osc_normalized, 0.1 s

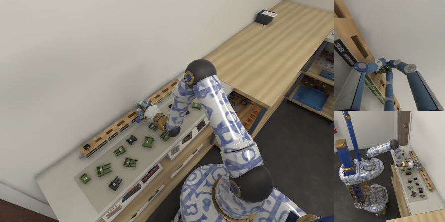R 657 -78 75, 99 -8 -15, 4 -74 67, 17, tips 0 -16 147, 5 2 146, -23 13 148. Base. Camera 101 283 793, 45 -45 -77, -73 -69 -2

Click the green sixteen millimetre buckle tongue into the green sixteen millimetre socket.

[-0.005, -0.003, -0.005, 0.002, 0.017, 0.000, 0.98, 0.000, 0.000, 0.000, 0.000, 0.000, 0.000, 0.000, 0.000, 0.000, 0.000, 0.000, 0.000]
